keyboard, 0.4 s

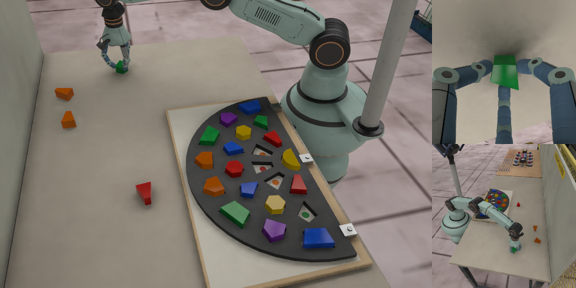R -322 712 1164, 0 100 0, -63 0 77, 34, tips 0 -24 147, 22 13 147, -21 13 147. Base. Camera 742, 2 69 73, 100 -2 0

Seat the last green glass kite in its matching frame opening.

> r12 x17 thumb 0 4 -2 index -4 -3 -2 middle 4 -3 -3
